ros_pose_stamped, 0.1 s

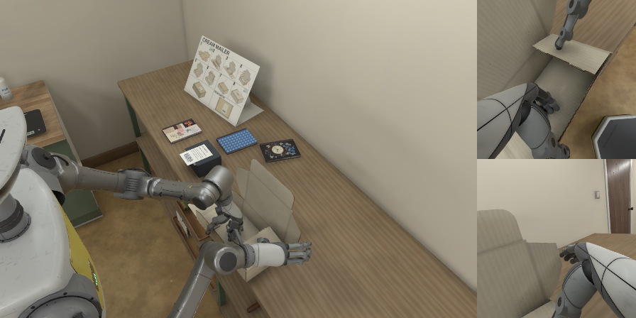R 636 -106 124, 70 35 -62, 58 -78 21, 104, tips 7 -24 126, 25 128 125, 7 128 126, -11 128 122. L 508 70 37, -52 7 -85, -80 32 51, 68, tips 11 -7 134, 24 -90 136, 7 -92 134, -12 -91 131. Base. Camera 215 -528 1056, 37 61 -70, 85 -53 -1
right_pose: {position: {x: 0.6358, y: -0.1060, z: 0.1239}, orientation: {x: -0.839, y: -0.327, z: -0.433, w: 0.041}}
right_gripper: {position: 0.1037}
right_thumb: {thumb_x: 0.0071, thumb_y: -0.0237, thumb_z: 0.1265}
right_index: {index_x: 0.0247, index_y: 0.1279, index_z: 0.1252}
right_middle: {middle_x: 0.0070, middle_y: 0.1281, middle_z: 0.1260}
right_ring: {ring_x: -0.0115, ring_y: 0.1285, ring_z: 0.1218}
left_pose: {position: {x: 0.5080, y: 0.0699, z: 0.0371}, orientation: {x: 0.552, y: -0.788, z: -0.184, w: 0.199}}
left_gripper: {position: 0.0681}
left_thumb: {thumb_x: 0.0114, thumb_y: -0.0067, thumb_z: 0.1337}
left_index: {index_x: 0.0239, index_y: -0.0901, index_z: 0.1356}
left_middle: {middle_x: 0.0069, middle_y: -0.0920, middle_z: 0.1337}
left_ring: {ring_x: -0.0115, ring_y: -0.0909, ring_z: 0.1312}
base: {forward: 0.0000, left: 0.0000, turn_left: 0.000}

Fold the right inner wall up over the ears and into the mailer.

right_pose: {position: {x: 0.6299, y: -0.1061, z: 0.1194}, orientation: {x: -0.874, y: -0.304, z: -0.379, w: 0.018}}
right_thumb: {thumb_x: 0.0071, thumb_y: -0.0227, thumb_z: 0.1265}
right_index: {index_x: 0.0247, index_y: 0.1239, index_z: 0.1282}
right_middle: {middle_x: 0.0070, middle_y: 0.1241, middle_z: 0.1290}
right_ring: {ring_x: -0.0115, ring_y: 0.1245, ring_z: 0.1248}
left_pose: {position: {x: 0.5052, y: 0.0716, z: 0.0295}, orientation: {x: 0.550, y: -0.785, z: -0.194, w: 0.207}}
left_gripper: {position: 0.0726}
left_thumb: {thumb_x: 0.0115, thumb_y: -0.0081, thumb_z: 0.1339}
left_index: {index_x: 0.0245, index_y: -0.0958, index_z: 0.1357}
left_middle: {middle_x: 0.0065, middle_y: -0.0979, middle_z: 0.1348}
left_ring: {ring_x: -0.0116, ring_y: -0.0914, ring_z: 0.1312}
base: {forward: -0.0001, left: -0.0001, turn_left: 0.000}
